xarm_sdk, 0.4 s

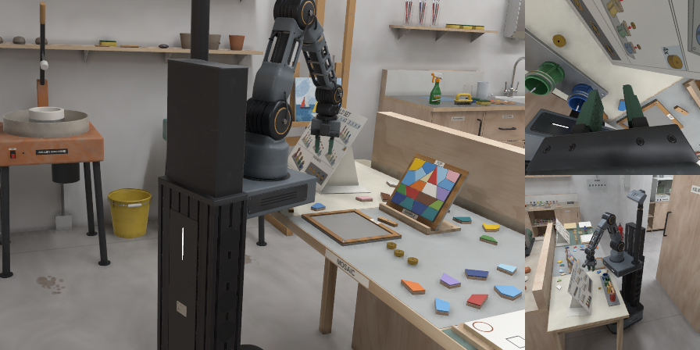R 390 59 1006, -1 0 -100, 60 -80 -1, 32. Base. Camera -1060 -1178 1426, 66 70 -27, 73 -68 5
arm.set_servo_cartesian([390.0, 58.6, 1006.4, -179.5, 0.3, 37.2])
arm.set_gripper_position(292)
base.move(0.0, 0.0, 0.0)

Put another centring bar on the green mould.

arm.set_servo_cartesian([389.5, 58.0, 1006.4, -179.5, 0.3, 37.2])
base.move(-41.9, 4.3, -12.1)
